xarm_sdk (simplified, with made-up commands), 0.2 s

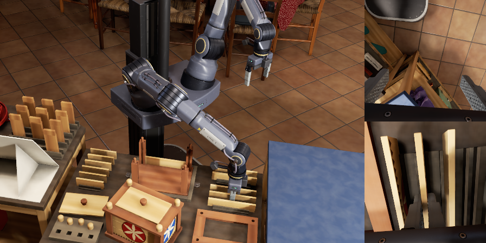R 620 -153 33, 0 -1 -100, -66 75 -1, 7. L 332 240 282, 0 0 -100, 0 100 0, 110. Base. Camera 1396 -1118 1350, -59 52 -62, 63 77 4
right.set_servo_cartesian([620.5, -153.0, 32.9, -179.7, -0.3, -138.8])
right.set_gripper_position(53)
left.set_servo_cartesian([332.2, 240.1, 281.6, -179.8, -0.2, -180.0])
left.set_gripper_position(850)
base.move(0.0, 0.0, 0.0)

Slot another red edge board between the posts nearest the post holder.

right.set_servo_cartesian([620.3, -153.8, 50.1, -179.7, -0.3, -138.8])
right.set_gripper_position(0)
left.set_servo_cartesian([332.1, 240.1, 281.7, -179.8, -0.1, -180.0])
